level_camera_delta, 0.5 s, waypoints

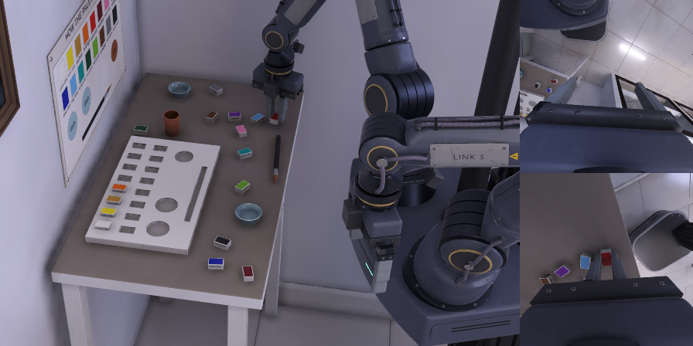R 76 1181 1704, 0 100 0, 89 0 -45, 18. L 197 939 971, 0 100 0, 20 0 -98, 110. Base. Camera 1209, 2 62 78, 100 -3 0

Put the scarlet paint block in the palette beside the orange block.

R417467441500536500482 L500500500 B500500500
